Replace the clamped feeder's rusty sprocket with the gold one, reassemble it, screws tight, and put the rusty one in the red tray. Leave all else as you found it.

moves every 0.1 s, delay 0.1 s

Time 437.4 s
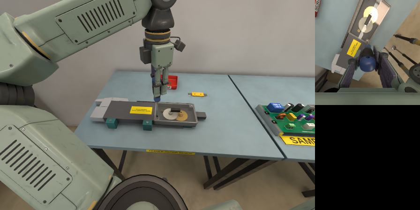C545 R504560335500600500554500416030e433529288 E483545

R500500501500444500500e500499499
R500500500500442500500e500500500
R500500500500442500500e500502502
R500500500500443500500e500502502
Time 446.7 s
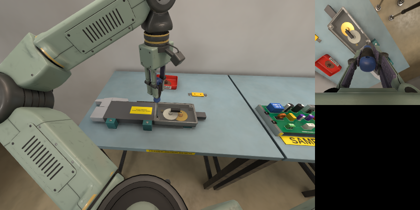C545 R503561335501600500429500429030e431538296 E483545

R500502500
hold
hold
R499502500500495501500
R499501500500490501500
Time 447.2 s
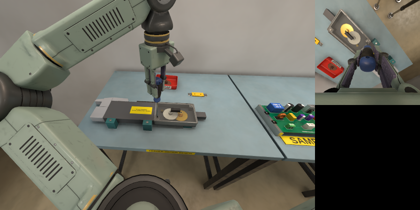C545 R503561335501600500426500433030e431537295 E483545

R500495500500492501500
R500487500
R500481500
R500481500
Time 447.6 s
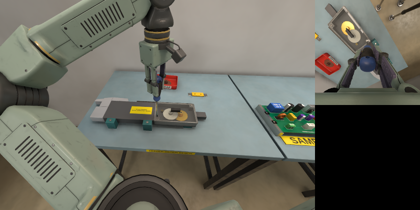C545 R503558335500600499433500426030e432534293 E483545

R500488500
hold
hold
hold
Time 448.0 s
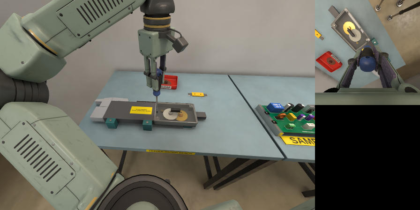C545 R503553335500600500433499426030e434532293 E483545

B500499499
R500500500500499500500 B500495498
B500489495
R501500500500500500500 B500483493
B500478490
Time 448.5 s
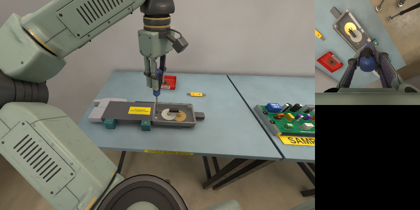C545 R503553335500600500433500426030e434532293 E483545

B501474488
B501470486
B500465484
B500463483
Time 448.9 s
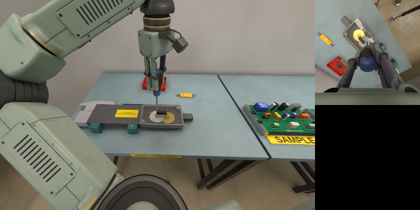C545 R503553335500600500433500426030e434532293 E483545

B500462482
B500459481
B500459482
B501459482
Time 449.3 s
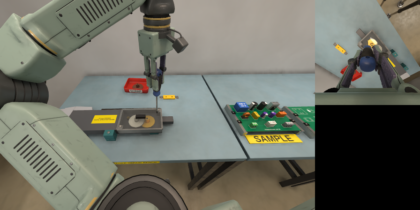C545 R503553335500600500433500426030e434532293 E483545

B501460481
B500461482
B500463483
B500467485
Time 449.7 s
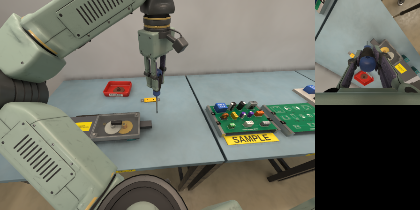C545 R503553335500600500433500426030e434532293 E483545

B500471487
B500475488
B500480490
B501485493
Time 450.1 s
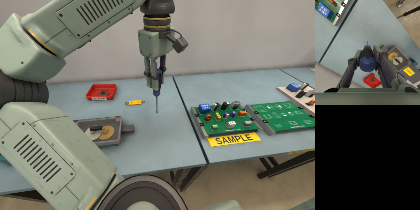C545 R503553335500600500433500426030e434532293 E483545

B501491496
B500496498
hold
hold
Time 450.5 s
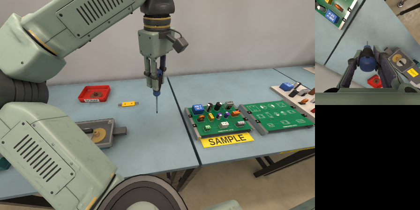C545 R503553335500600500433499426030e434532293 E483545

hold
hold
hold
R494501513500494501500
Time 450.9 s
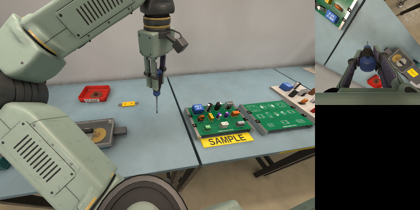C545 R503553335500600500433500426030e434532293 E483545

R488503528501487503500
R483505542501482504500
R479505550502478505500
R477506554502477505500
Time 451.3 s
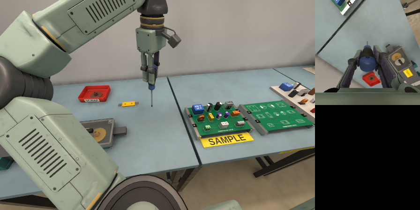C545 R497554348496600499450497413030e436531295 E483545

R477506555502476505500
R477506555503476506500
R477506554503476506500
R477506555503476505500
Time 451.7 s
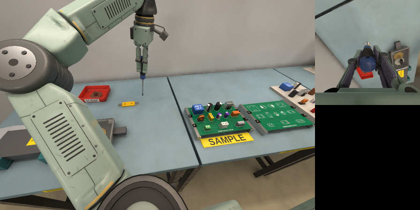C545 R487557372488599498485496401030e444529303 E483545

R478507554503476506500
R480509552502477507500
R486513548502480508500
R496521534501487511500
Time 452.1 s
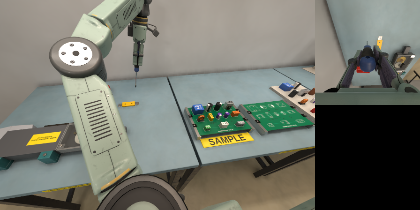C545 R478561395481598494520497402030e460531317 E483545

R506526519499494512500
R511526510498497512500
R515526507498499509500
R522524507500500500500
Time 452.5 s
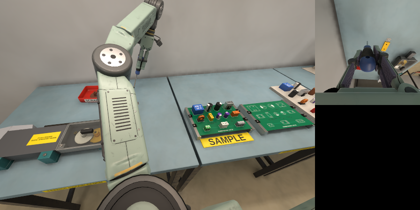C545 R481572403466593489530500405030e473538327 E483545

R527522508503500491500
R529522509505500487500e493507501
R529527510505500484500
R526530509504500484500
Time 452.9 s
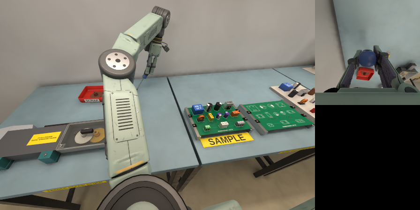C545 R493582407476597494530501404031e475542329 E483545

R525530508504501486500
R522531507503501489500
R519534506503500490500
R515535505502499492500
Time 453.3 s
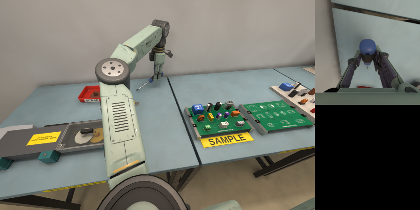C545 R503595410493600498529500404031e470548330 E483545

R511533503501499494500
R507525502
R504517501501500498500
R503509501
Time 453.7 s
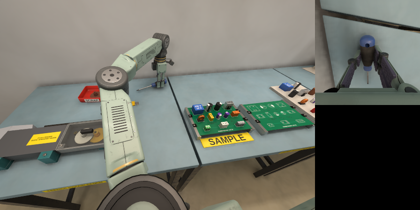C545 R507607411498600499529500404030e468555332 E483545

hold
hold
hold
R500501500500500498520
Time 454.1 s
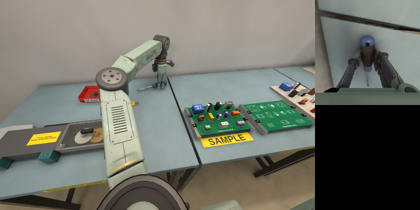C545 R507609412499600500529500404030e467556332 E483545

hold
hold
hold
hold
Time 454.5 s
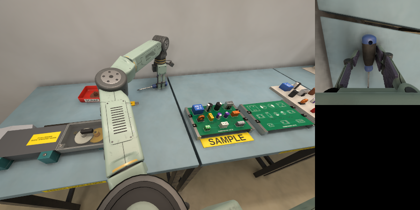C545 R508609412500600500529500404049e467556332 E483545

hold
R500493500
R500482500
R500469499501500500500
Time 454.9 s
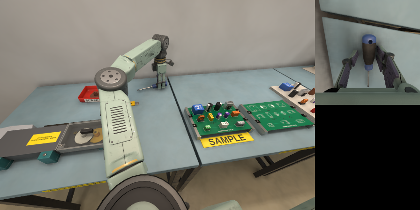C545 R507607411500600500529500404050e467556331 E483545

R500458498
R499456492506500500500
R499461482514500499500
R497467473519500499500e449480466
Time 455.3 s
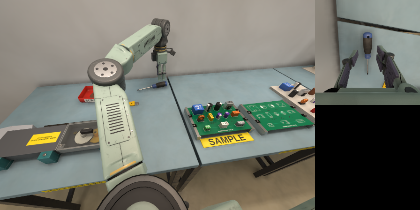C545 R507590409501600507529507405050e466548329 E483545

R497467466522500499500e444494462
R498467465524500498500e447503462
R498472470521500498500e460508470
R499479477516500499500e473511480
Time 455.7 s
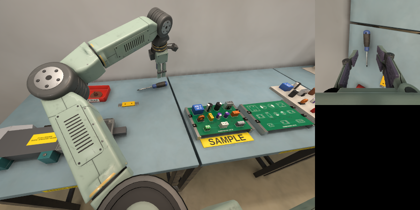C545 R506575395502591540530538412050e443543313 E483545

R500490489508500499500e487509492
R500498497
hold
hold
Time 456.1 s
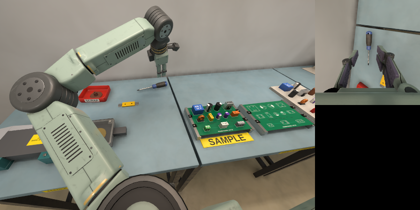C545 R506571390503586550530547417050e436547307 E483545

hold
hold
hold
hold
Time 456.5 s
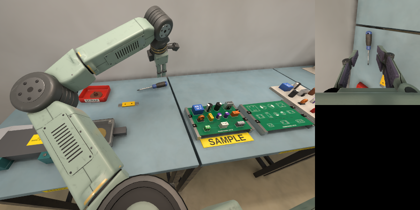C545 R506571390503587550530547417050e436547307 E483545

hold
hold
hold
hold
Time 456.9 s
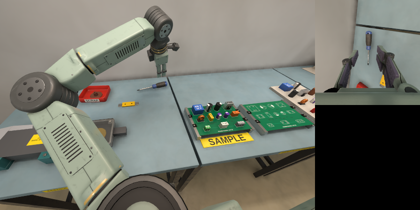C545 R506571390503587550530547417050e436547307 E483545

done
